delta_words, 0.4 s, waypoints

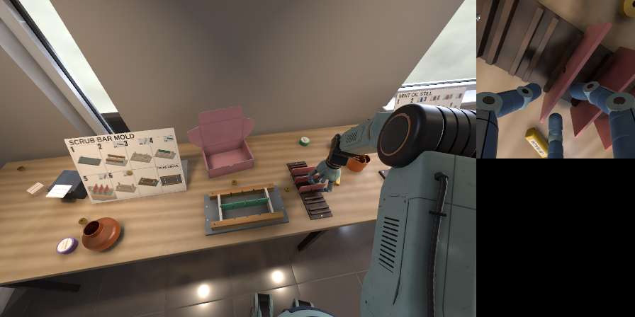R 371 690 427, 0 100 0, -16 0 99, 40, tips 0 -28 147, 24 14 147, -24 14 147. Base. Head 8 50. Camera 746, 0 77 64, 100 0 0

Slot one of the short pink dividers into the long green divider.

R up 1 tipaway 0 close 12t500506500i495497500m505497500 B500500500
